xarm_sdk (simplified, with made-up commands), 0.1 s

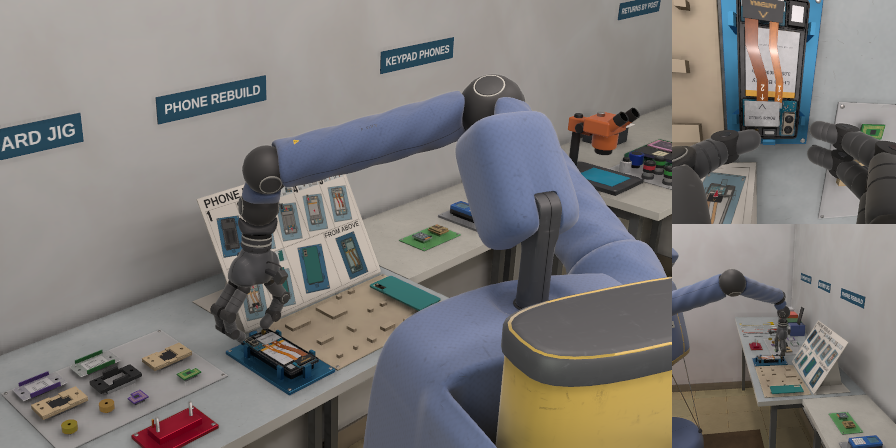R 760 153 49, -4 11 -99, -37 92 11, 53, tips 0 -37 164, 15 38 167, -15 38 166. Base. Camera -699 555 935, 85 -34 -40, -37 -93 1
arm.set_servo_cartesian([759.9, 152.5, 49.5, 173.4, -0.1, -158.1])
arm.set_gripper_position(296)
arm.move_thumb(0.0, -37.3, 163.7)
arm.move_index(15.2, 38.0, 166.6)
arm.move_middle(-15.2, 38.4, 166.5)
base.move(0.0, 0.0, 0.0)

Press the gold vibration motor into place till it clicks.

arm.set_servo_cartesian([759.7, 153.2, 47.0, 173.0, -0.2, -158.1])
arm.set_gripper_position(293)
arm.move_thumb(0.0, -37.2, 164.7)
arm.move_index(15.2, 38.1, 166.5)
arm.move_middle(-15.2, 38.3, 166.4)
base.move(0.0, -0.1, 0.0)
